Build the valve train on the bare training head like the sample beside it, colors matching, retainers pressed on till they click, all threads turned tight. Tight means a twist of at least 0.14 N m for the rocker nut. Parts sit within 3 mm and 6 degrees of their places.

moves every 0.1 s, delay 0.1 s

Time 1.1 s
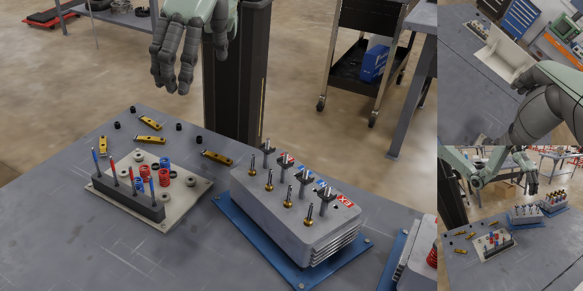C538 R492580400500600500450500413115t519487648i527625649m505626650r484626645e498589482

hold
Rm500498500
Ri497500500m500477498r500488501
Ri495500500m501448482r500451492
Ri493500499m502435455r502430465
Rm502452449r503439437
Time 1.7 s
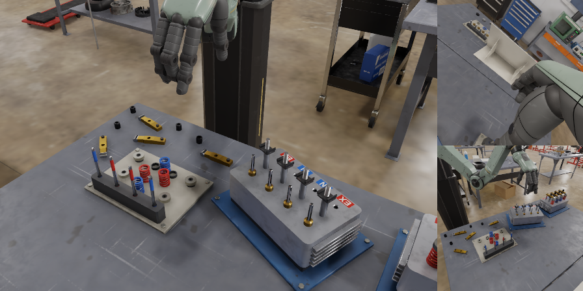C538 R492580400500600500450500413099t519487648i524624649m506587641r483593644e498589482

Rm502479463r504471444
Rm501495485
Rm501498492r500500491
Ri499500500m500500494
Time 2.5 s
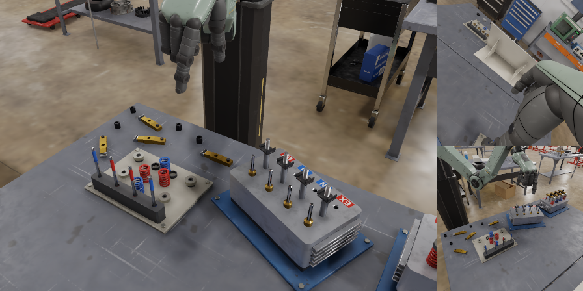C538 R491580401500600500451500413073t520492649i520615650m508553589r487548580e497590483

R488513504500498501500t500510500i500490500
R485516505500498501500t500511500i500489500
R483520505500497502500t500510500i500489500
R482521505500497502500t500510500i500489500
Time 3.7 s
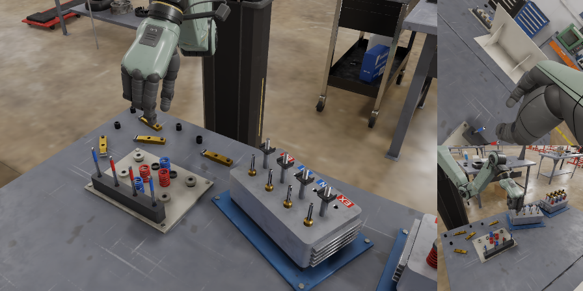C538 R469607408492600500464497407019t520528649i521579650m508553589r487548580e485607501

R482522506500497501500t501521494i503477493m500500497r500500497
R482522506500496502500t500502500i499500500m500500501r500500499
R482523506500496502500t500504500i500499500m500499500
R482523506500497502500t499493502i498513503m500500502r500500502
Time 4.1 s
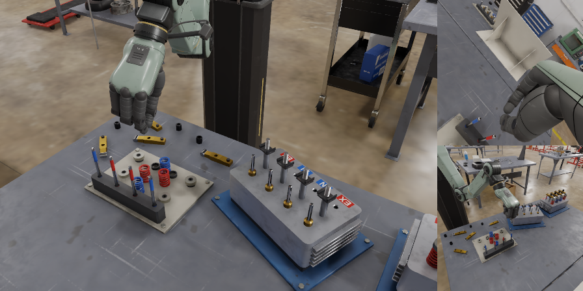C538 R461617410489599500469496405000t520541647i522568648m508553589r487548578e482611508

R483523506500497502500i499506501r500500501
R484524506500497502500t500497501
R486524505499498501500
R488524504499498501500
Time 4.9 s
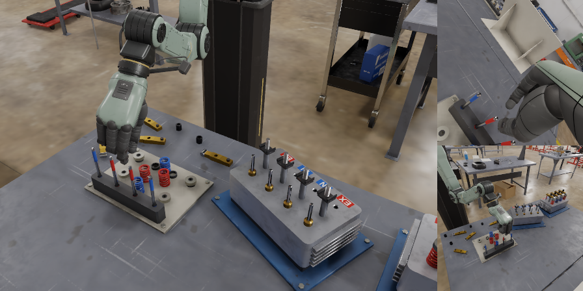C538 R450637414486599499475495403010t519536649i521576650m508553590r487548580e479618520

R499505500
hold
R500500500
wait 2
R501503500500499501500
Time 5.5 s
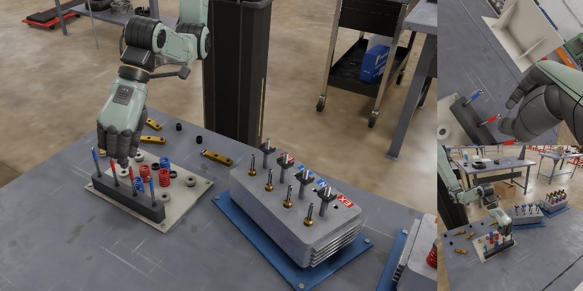C538 R450639414486599498475495403010t519536649i521576650m508553590r487548580e479618521

R500507499
R500511499
R500513500
R500513501
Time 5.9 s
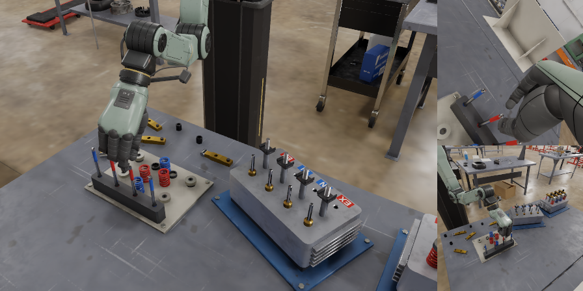C538 R450642413485599498476495403010t519536649i521576650m508553590r487548580e479619522

R500510500
R500506500
hold
hold
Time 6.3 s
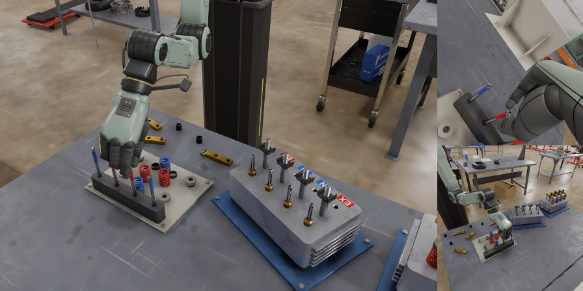C538 R450646413485599499476495403010t519536649i521576650m508553590r487548580e480619524

Rt500502500
Rt500506500i500497501
Rt500507500i500496501
Rt500506500i501495500
R499500500t500505500i501493500
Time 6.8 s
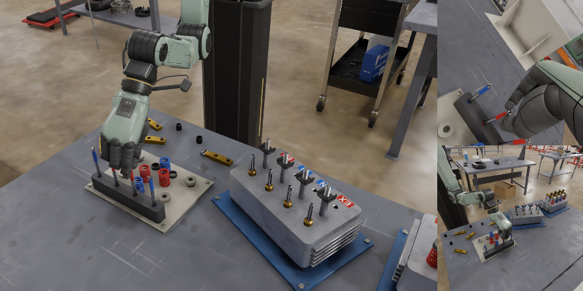C538 R450646413485599498476495403003t520541649i521573651m508553590r487548580e480619524

Rt500505500i501493500
Rt500505500i501493500
Rt500502499i500496499
Rt501505498i501493498m500499499r500500499
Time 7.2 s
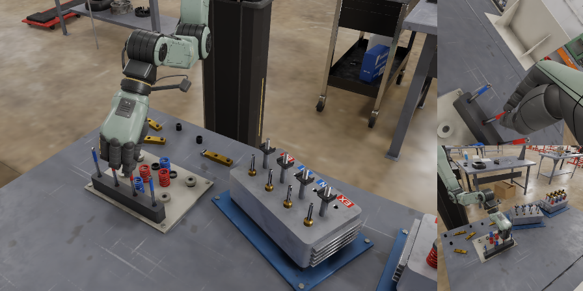C538 R449646413485599498476495403000t519545650i522568652m508553590r487548580e480619524

Rt501510496i502490496m500499496r500500496
Rt501512496i502489496
Rm500500496r500500496
Rm500500496r500500497
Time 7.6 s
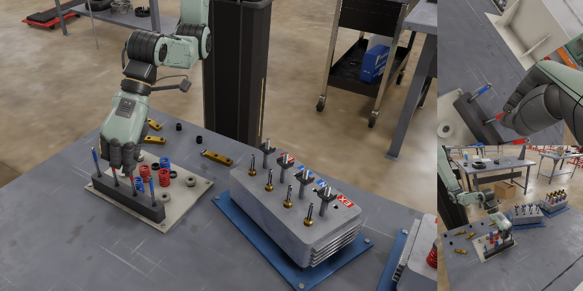C538 R449646413485599498476495403000t519545649i522567651m508552586r487549576e480619524

Rm500500496r500500497
Rt502510497m500500496r500500497
Rm500500496r500501497
hold
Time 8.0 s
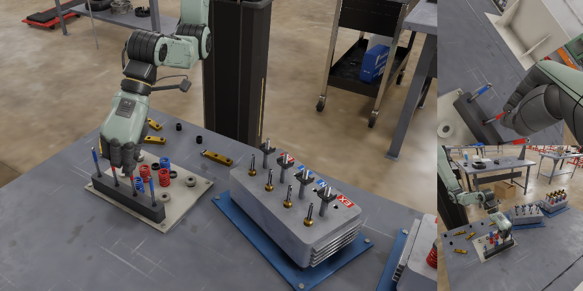C538 R450646413485599498476495403000t519545649i522567651m508552581r487549572e480619524

Rm500500496r500501497
hold
Rm500501497r500501497
hold
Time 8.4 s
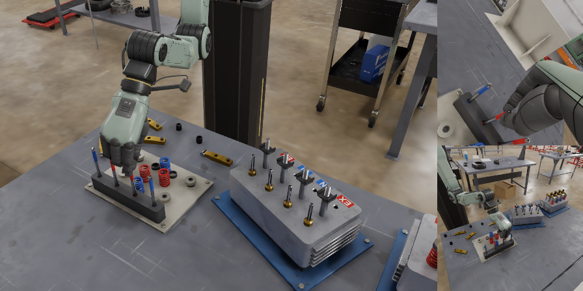C538 R449646413485599498476495403000t520545649i522567651m508552577r487550569e480619524

hold
R500494500m500501499r499501499
R500487500
R500481500
R500478500
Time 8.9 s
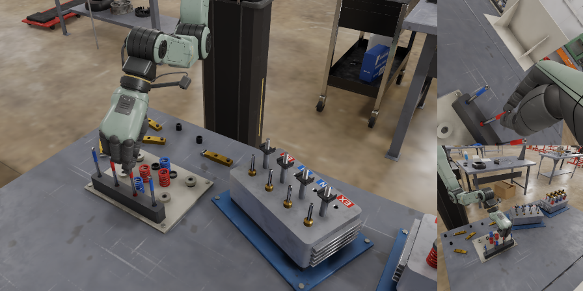C538 R449644413485599498476494403000t520545649i522567651m508554576r486551567e479619523

R500473500
R501470500
R504463498501499500500
R508456497501497500500
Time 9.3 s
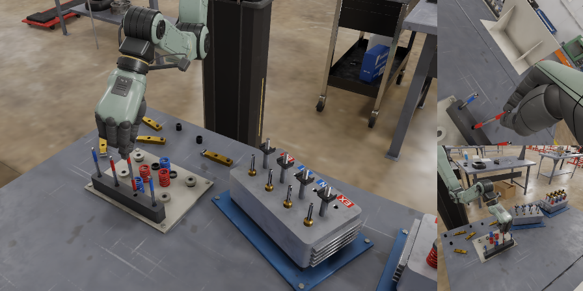C538 R450632413485599498476494403000t520545649i522567651m508554575r486551567e479617519

R516453494500495500500
R525456491500493500500
R534462490501490500500
R541469490501488500500
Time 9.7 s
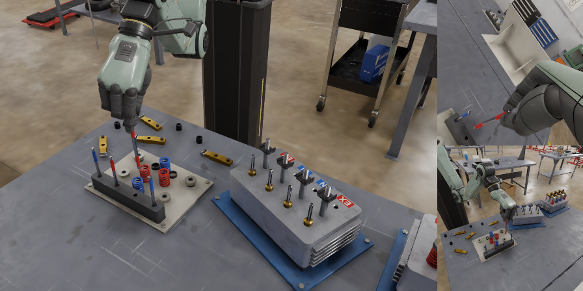C538 R457613411485599497483494402000t520545649i522567651m508554575r486551567e478612508

R546476492500486499500
R548482495500485499500
R550487500500485500500
R551491503500485500500
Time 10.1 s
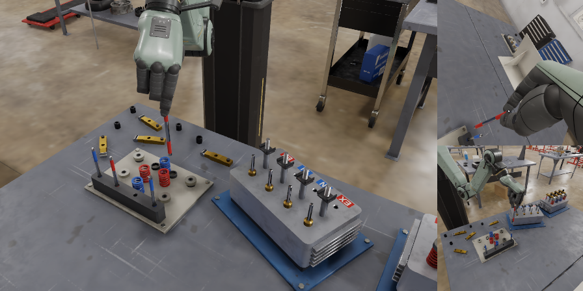C538 R476601407486599494504495400000t520545649i522567651m508554575r486551567e484607500

R551494507500485499500
R550495510500485499500
R549496514500485499500
R548496518501486499500
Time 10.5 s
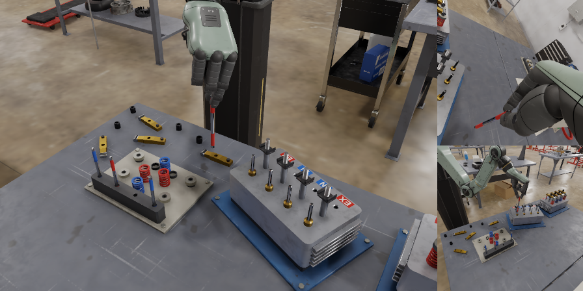C538 R499598409487599491527495404000t520545649i522567651m508554575r486551567e491606500

R547496521501486499500
R546497524500486499500t503511497
R540498523500488499500
R533500520501491500500
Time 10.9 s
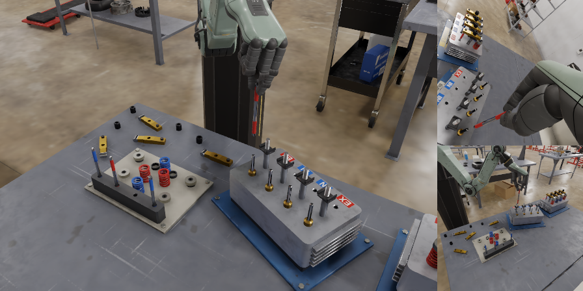C538 R521597418490599488547495412000t520545649i522567651m508554575r486551567e499608502

R524510516501493500500
R518524513500494499500
R512536509500496499500
R506543505
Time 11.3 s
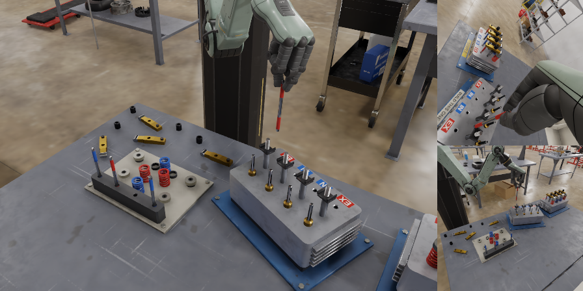C538 R533602426491599488557495418000t520545649i522567651m508554575r486551567e503611509

R503539503
R501529501
R500516500
R500506500
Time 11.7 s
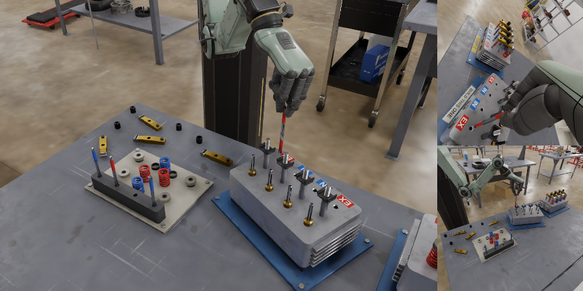C538 R535618427491599488558495419000t520545649i522567651m508554575r486551567e500617519

R500501500500499500500
hold
hold
R499502501
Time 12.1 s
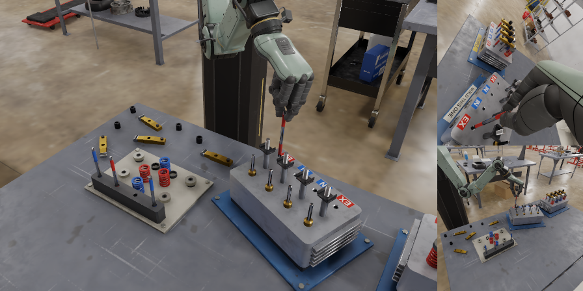C538 R535619427491599488559495419000t520545649i522567651m508554575r486551567e500618520

R499506501499500500500
R499509501498500500500
R499509501
R500513501
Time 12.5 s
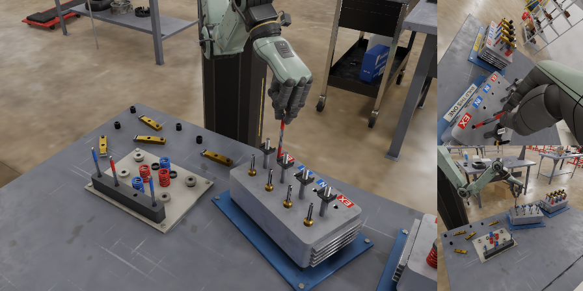C538 R534622427491599486559494419000t520545649i522567651m508554575r486551567e499619522

R500519500
R500523500
R500526500
R500525500
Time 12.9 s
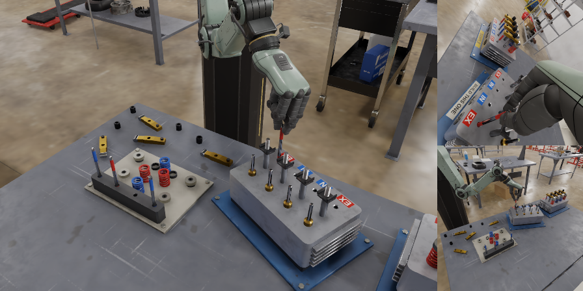C538 R534630427491599486559494419000t520545649i522567651m508554575r486551567e498620527

R500521500
R500516500
R500512500
R500507501
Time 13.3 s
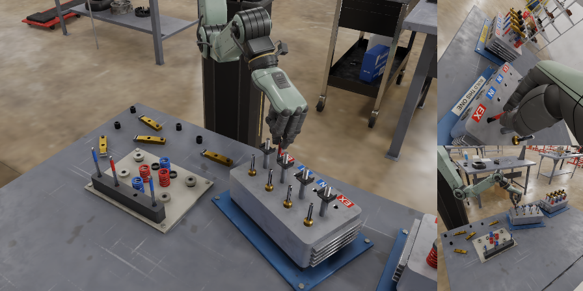C538 R535639427491599486559494419000t520545649i522567651m508554575r486551567e497622531

hold
hold
hold
Rt501510497i501491497
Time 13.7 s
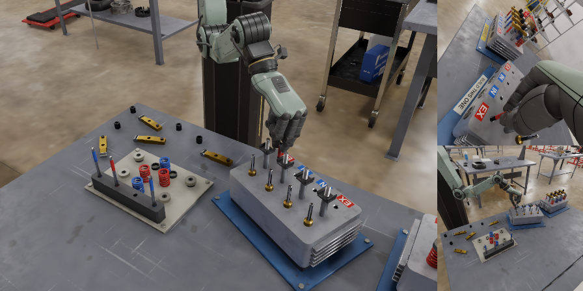C538 R535641427491599486559494419000t520545649i522567651m508554575r486551567e497622532

R499500500t501505499i501496499
Rt501500500i501500500
R500500500t500499500i500501500
hold
Rt500499500i499501500
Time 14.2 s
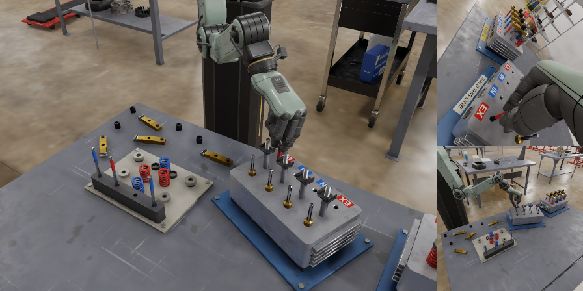C538 R534641427491599486559494419000t520544649i522568651m508554575r486551567e497622532

Rt500498500
Rt500495499i499506499m500500501r500499501
Rt500492499i499508499m500499506r500498506
Rt500494500m500499505r500499507
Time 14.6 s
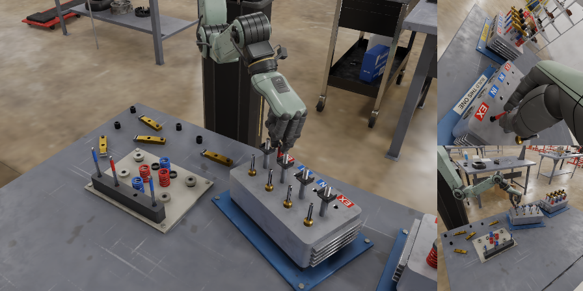C538 R534641427491599486559494419001t520542649i522570651m508554575r486551567e497622532

Rm500499509r500500508
Rm500500504r501499506
Rr501499505
R499494500m500500503
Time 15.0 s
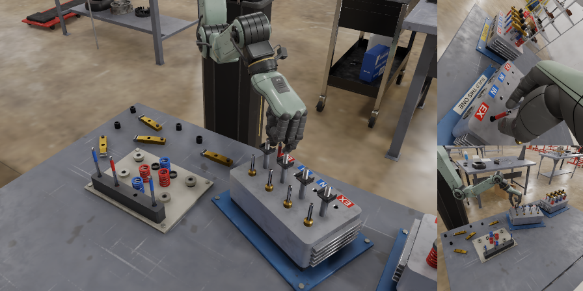C538 R534641427491599486559494419010t520536649i521577650m508553584r486550576e497622532

R499486500
R494476498r500500501
R486469496m500500503
R475469492
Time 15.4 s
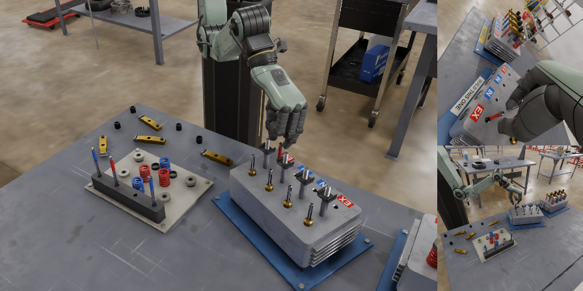C538 R533635427491599486559493419010t520536649i521577650m508553587r487549579e497622530

R462476487
R454486485
R450497484501500500500
R450504484
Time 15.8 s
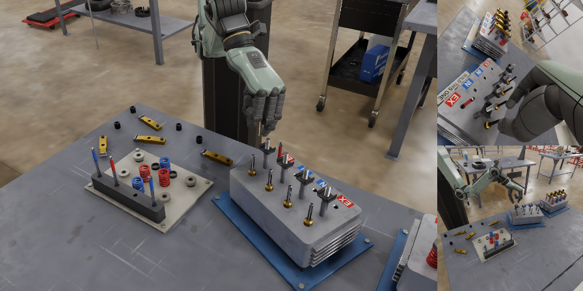C538 R518625422492599486559493419010t520536649i521577650m508552589r487549579e493619522

R450508484
R451511484
R452513485
R452514485501501500500
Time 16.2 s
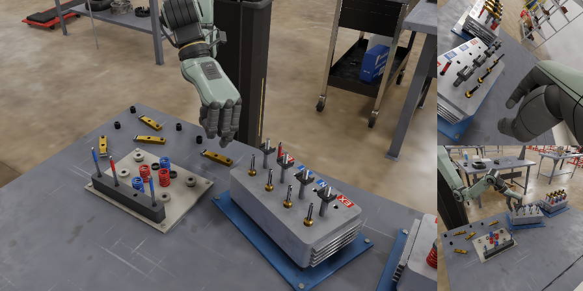C538 R496628415492599487559494419010t520536649i521577650m508552589r487549579e485617518

R451513484
R453514485
R455514486
R463512489
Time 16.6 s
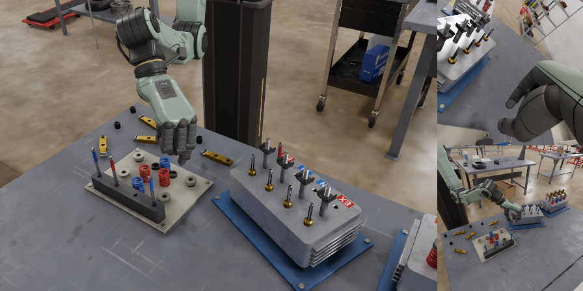C538 R474634409492599488558495419010t520536649i521577650m508552589r487549579e476614513

R475510492
R487507496
hold
R500500500
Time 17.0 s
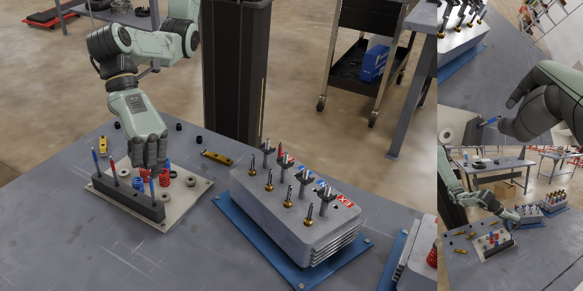C538 R462639405492599488558495419010t520536649i521577650m508552589r487549579e471612510

hold
hold
R500503500
R501507500500500501500
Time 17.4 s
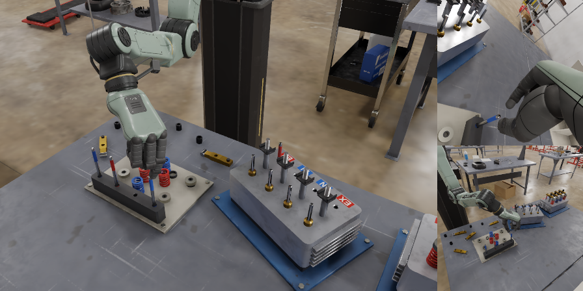C538 R462639405492599487558495419010t520536649i521577650m508552589r487549579e471612510

R501510500
R501513500
R501513500
R500510500
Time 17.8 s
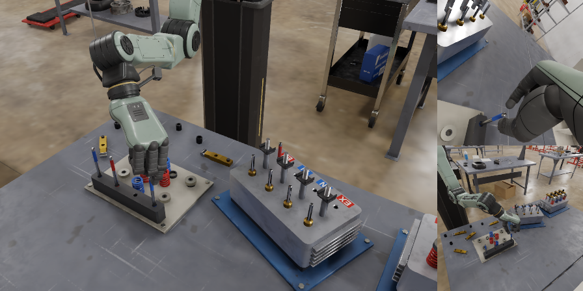C538 R462644405491599488558495419010t520536649i521577650m508552589r487549579e472612512

R500506501
hold
R500500500
hold
Rt500501500
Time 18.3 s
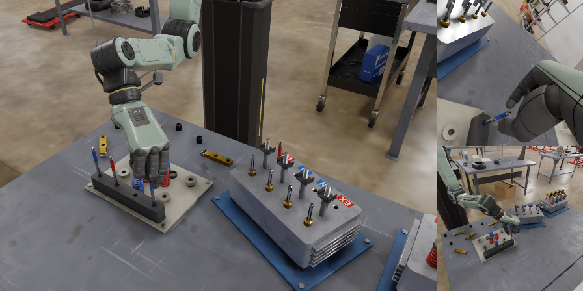C538 R462646405491599488558495419010t520536649i521577650m508552589r487549579e472613512

Rt499505500i500497500
Rt499506500i500496500
Rt500506500i501495500
Rt500505500i500495500
Rt500505500i500495500
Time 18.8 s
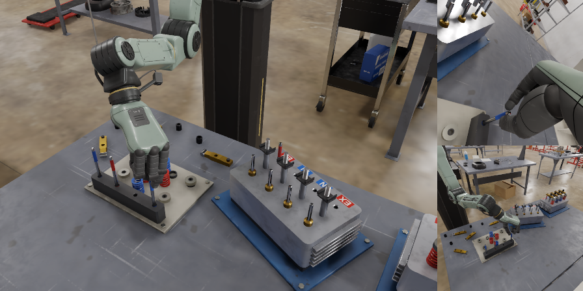C538 R462646405491599488558495419002t519542649i521573650m508553589r487549579e472613512

Rt500505500i500495500
Rt500505500i501495500
Rt500502499i500498499
Rt501506498i501494498m500500499r500500499
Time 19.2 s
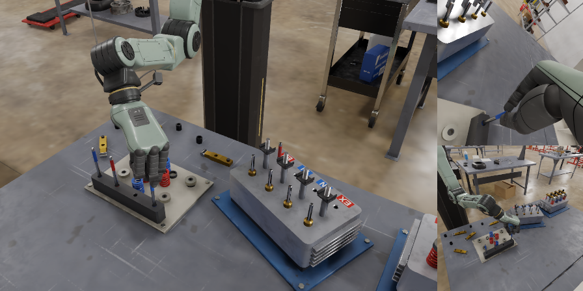C538 R462646405491599488558495419000t519545650i521569651m508553589r487549579e472613512

Rt501509496i501491496m500500496r500500496
Rt501510496i501490496
Rt501510497i502490497m500500496r500500496
Rm500500496r500500497
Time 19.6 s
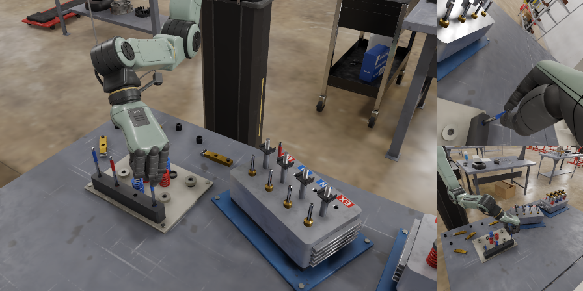C538 R462646405491599488558495419000t519546648i522568650m508553586r487549576e472613512

Rm500500496r500500497
Rm500500496r500500497
R500495500m500500496r500501497
R500487500
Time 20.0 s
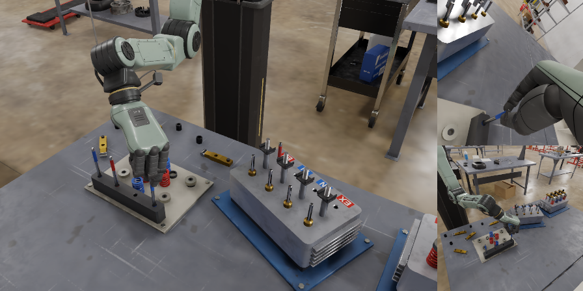C538 R462646405491599488558495419000t519546649i522568650m508553581r487549572e472613512

R500480500m500500497r500501497
R500477501
R500476500m500501497r500501497
R500477500
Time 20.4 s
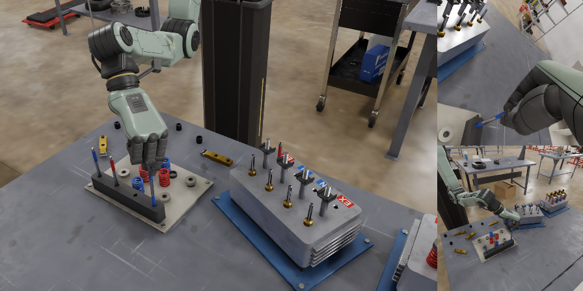C538 R462637405491599487558495419000t519546649i522568650m508553577r487550569e471612511

R507478501
R517478502
R528476503
R536472504
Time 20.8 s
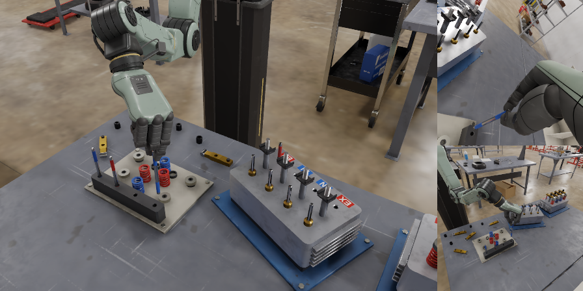C538 R467627406491599487558495419000t519546649i522568650m508554576r487551567e472610508

R541470505
R542469506
R542469506
R542469506
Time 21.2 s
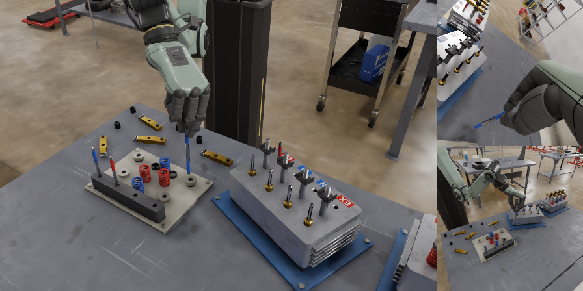C538 R485614408491599487558495419000t519546649i522568650m508554576r487551567e479610505

R543470506t502510497r499501500
R543470505
R543471505
R544472506
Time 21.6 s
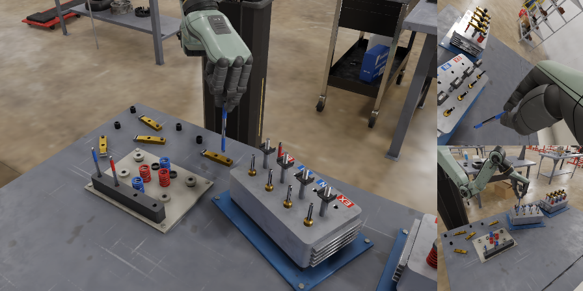C538 R504600410491599487558495419000t519546649i522568650m508554576r486552567e487606500

R546477506
R549482506
R548493506
R546505506500499499500
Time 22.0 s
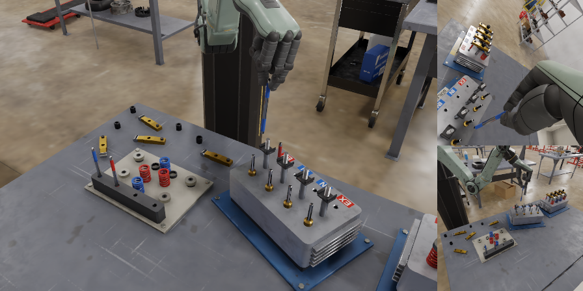C538 R526591413491599487558495419000t519546649i522568650m508554576r486552567e498602495

R538522506
R529536504500500499500
R518544503
R510546502
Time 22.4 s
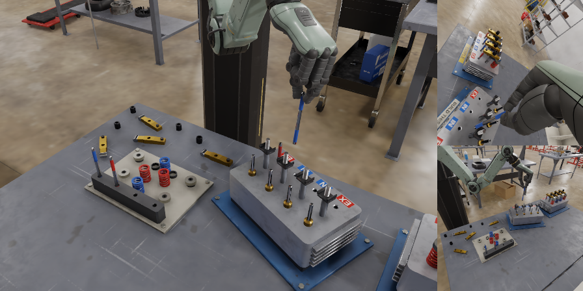C538 R541603415491599488559495419000t519546649i522568650m508554576r486552567e506605501

R505540501
R502530500
R500517500
Rt503510497
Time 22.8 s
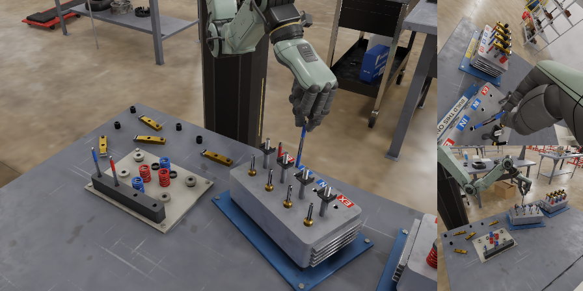C538 R543618415492599488559495419000t519546649i522568650m508554576r486552567e505612510

hold
hold
R499501500
R498504501499500500500
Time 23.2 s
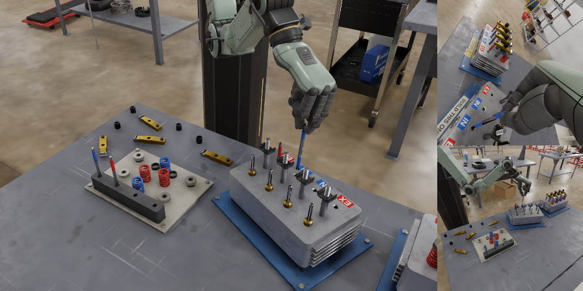C538 R543619415492599488559495419000t520546649i522568650m508554576r486552567e505612511

R497507501498500499500
R498509501498500499500
R499511501
R500515500499500500500
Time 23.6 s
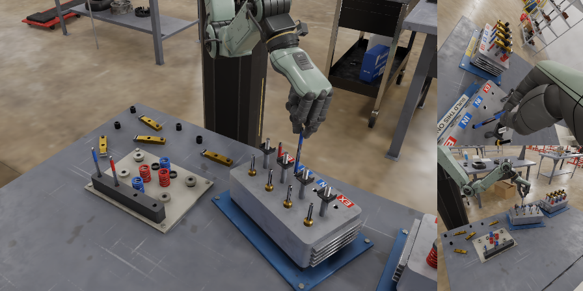C538 R542622415493599486558492419000t520546649i522568650m508554576r486552567e504614514

R500521500
R500524500
R500525500
R500524501
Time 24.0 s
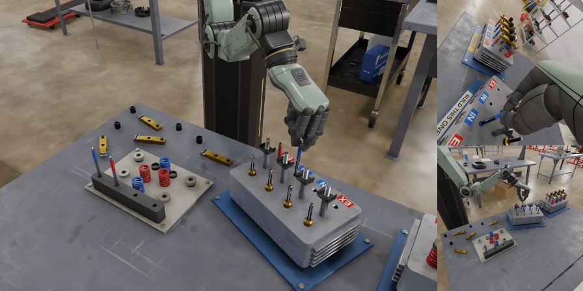C538 R543632415493599485558492419000t520546649i522568650m508554576r486552567e502616518

R500520501
R500515500
R500510500
R500505500
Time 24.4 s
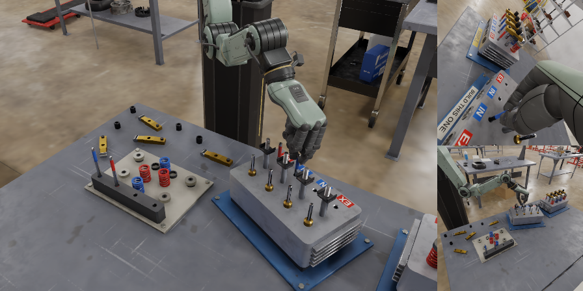C538 R543640415493599485559492419000t520546649i522568650m508554576r486552567e501618521

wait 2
Rt502508498i501493498
Rt500503499i500498499
Rt500499500i500501500
hold
